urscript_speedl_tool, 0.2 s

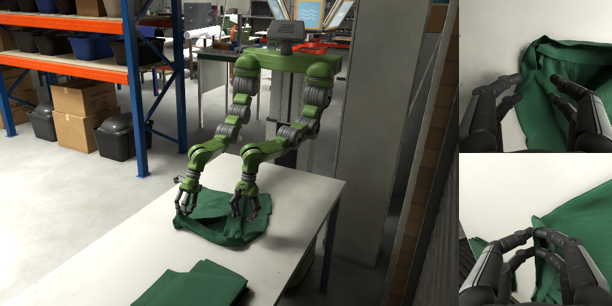R -189 871 1338, -26 85 -46, 42 52 74, 0, tips 19 -8 144, 18 5 143, -18 4 142, -18 -5 142. L 64 842 1270, -11 97 -22, -85 3 52, 45, tips 18 31 147, 18 -30 146, -18 -30 146, -18 30 146. Base. Camera 1702, 0 41 91, 100 -1 0

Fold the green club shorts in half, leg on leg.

speedl(in_tool([0.000, 0.000, 0.000, 0.00, 0.00, 0.00]), a=5) # right
rq_move(255) # right
set_thumb([0.000, 0.000, 0.000]) # right
set_index([0.000, 0.000, 0.000]) # right
set_middle([0.000, 0.000, 0.000]) # right
set_ring([0.000, 0.000, 0.000]) # right
speedl(in_tool([-0.001, 0.016, 0.049, 0.03, -0.11, -0.33]), a=5) # left
rq_move(176) # left
set_thumb([0.000, -0.020, -0.006]) # left
set_index([0.000, 0.034, -0.006]) # left
set_middle([0.000, 0.032, -0.005]) # left
set_ring([0.000, -0.033, -0.005]) # left
set_base([0.000, 0.000, 0.00])
